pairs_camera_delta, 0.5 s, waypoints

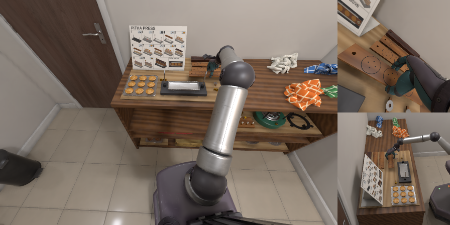R 301 -290 896, 0 59 81, 4 -81 59, 55, tips 15 11 124, 23 81 126, 6 80 125, -9 40 60, -20 40 54. Base. Camera 600, 0 -61 -80

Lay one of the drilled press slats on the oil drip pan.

position x=-105 y=-12 z=-87 rotation rx=-0.1 ry=+0.0 rz=+0.0 grip=-15 thumb thumb_x=+1 thumb_y=+23 thumb_z=-4 index index_x=-1 index_y=-11 index_z=-1 middle middle_x=+0 middle_y=-12 middle_z=-2 ring ring_x=+0 ring_y=+0 ring_z=-2 little little_x=+0 little_y=+1 little_z=-3 | base forward=+0 left=+0 turn_left=+0.0
